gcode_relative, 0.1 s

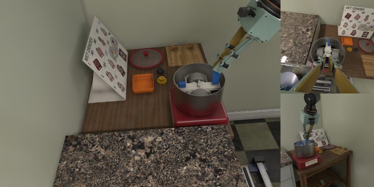R 633 342 276, 0 53 -85, 100 -3 -1, 13. Camera -89 592 850, 72 6 -69, -1 -100 -10

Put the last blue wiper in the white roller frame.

G91 G1 X0.3 Y-0.6 Z-2.4 A0.0 B0.0 C0.0 S0.2
